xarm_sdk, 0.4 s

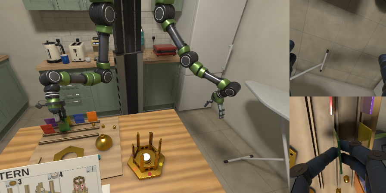R 357 -577 960, -2 0 -100, -98 18 2, 0, tips 0 -7 145, 12 8 146, -12 8 146. L 567 399 839, 0 0 -100, -100 0 0, 126, tips 0 75 145, 12 -74 147, -12 -74 147. Base. Camera 1056 -428 1484, -75 38 -54, 45 89 1
right.set_servo_cartesian([357.3, -577.5, 959.7, 178.6, -0.2, -100.4])
right.set_gripper_position(0)
right.move_thumb(0.0, -7.0, 145.1)
right.move_index(11.5, 7.6, 146.4)
right.move_middle(-11.5, 7.6, 146.4)
left.set_servo_cartesian([567.4, 398.6, 839.4, 179.9, 0.1, -90.1])
left.set_gripper_position(850)
left.move_thumb(0.0, 75.2, 145.4)
left.move_index(11.5, -74.1, 146.5)
left.move_middle(-11.5, -74.1, 146.5)
base.move(0.0, 0.0, 0.0)

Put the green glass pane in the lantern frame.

right.set_servo_cartesian([407.0, -521.3, 1006.1, 182.9, -22.4, -57.3])
right.move_thumb(0.0, 8.9, 136.6)
right.move_index(11.5, -4.4, 141.4)
right.move_middle(-11.5, -4.4, 141.3)
left.set_servo_cartesian([567.7, 398.7, 839.2, 180.0, 0.1, -90.1])
base.move(0.0, 0.1, 0.0)
